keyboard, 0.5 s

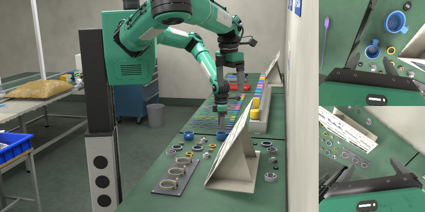R 239 268 1224, 4 100 2, 40 0 -92, 110. L 299 601 1767, -1 100 -1, -3 -1 -100, 71. Base. Camera 684, -1 26 97, 100 5 0

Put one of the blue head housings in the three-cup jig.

L> a1 f5 w2
